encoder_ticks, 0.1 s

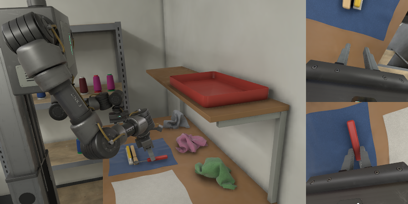R joints 20 8 -46 87 -60 -81 105, 428 -58 35, 26 -1 -97, -1 -100 1, 17. L joints -15 -1 -6 117 -12 -103 -74, 310 206 67, 0 0 -100, -100 2 0, 35. Torso joints 945. Base. Camera 258 -959 592, 20 93 -30, 97 -23 -7
2270,2134,1527,3040,1370,1132,3246,17,1883,2035,1980,3382,1914,874,1207,35,945,0,0,2048

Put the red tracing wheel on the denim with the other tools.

2269,2130,1525,3040,1373,1128,3246,12,1883,2035,1980,3382,1914,874,1206,35,945,0,0,2048
